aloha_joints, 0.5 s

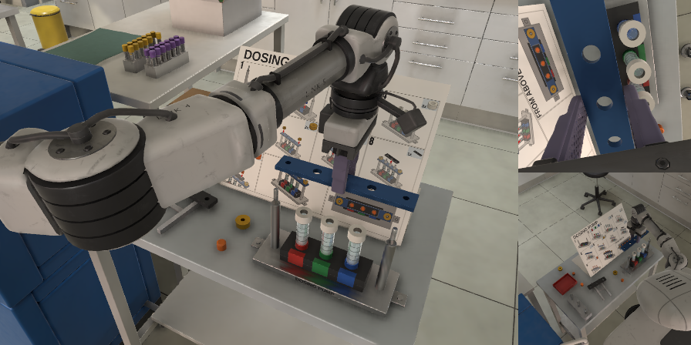R joints 81 97 -87 69 95 -96 -103, 673 -452 178, -2 0 -100, -100 -3 2, 36. Torso joints 690. Base. Camera 167 -597 579, 68 41 -61, 50 -86 -1
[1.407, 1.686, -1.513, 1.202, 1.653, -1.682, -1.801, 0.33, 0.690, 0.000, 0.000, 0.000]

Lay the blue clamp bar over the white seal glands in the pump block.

[1.481, 1.674, -1.502, 1.296, 1.647, -1.681, -1.780, 0.25, 0.690, 0.000, 0.000, 0.000]
